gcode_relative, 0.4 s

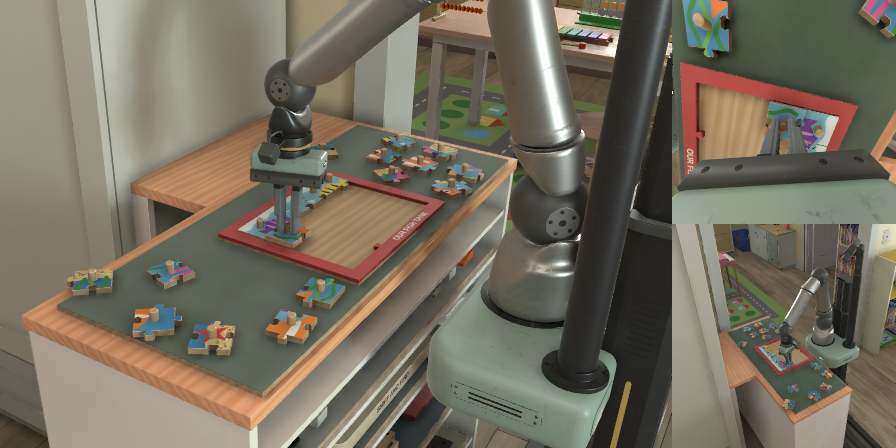R 409 137 47, -3 7 -100, 95 32 0, 11. Base. Camera -223 1082 643, 44 -77 -46, -86 -51 3

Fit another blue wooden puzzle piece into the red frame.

G91 G1 X-0.3 Y0.3 Z-5.7 A0.0 B0.0 C0.0 S0.0
